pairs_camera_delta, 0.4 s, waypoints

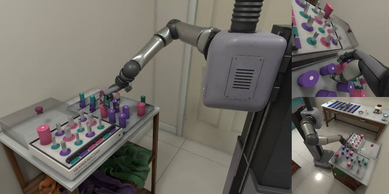R -159 43 872, -1 89 45, -100 -3 5, 38, tips 12 14 105, 20 64 105, 5 64 105, -8 34 55. Base. Camera 521, 1 -89 -45

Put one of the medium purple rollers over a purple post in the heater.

position x=+0 y=+15 z=+8 rotation rx=+0.8 ry=+0.0 rz=-0.2 grip=+1 thumb thumb_x=+0 thumb_y=+0 thumb_z=+0 index index_x=+0 index_y=+0 index_z=+0 middle middle_x=+0 middle_y=+0 middle_z=+0 ring ring_x=+0 ring_y=+0 ring_z=+0 | base forward=+1 left=+0 turn_left=+0.0
